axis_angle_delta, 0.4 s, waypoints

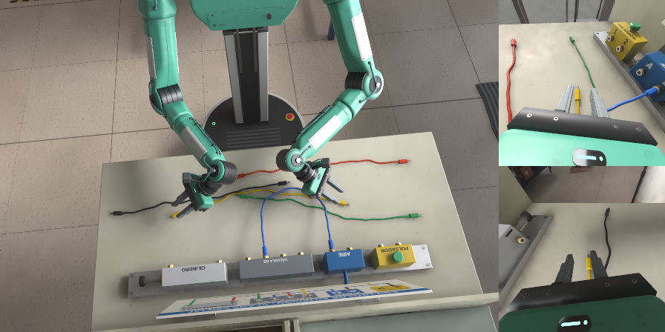R 638 -270 71, 30 -76 -58, -93 -36 -1, 33. L 636 247 67, 40 72 -57, 88 -48 1, 33. Base. Camera 1094 -21 1326, -42 -1 -91, 8 100 -4

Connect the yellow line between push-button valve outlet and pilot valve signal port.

right position: -0.6 -1.2 -1.5; rotation: 0.01 0.10 -1.00 0.5
left position: -0.4 0.1 -1.0; rotation: 0.01 0.10 1.00 0.5
base: 0.0 0.0 0.0
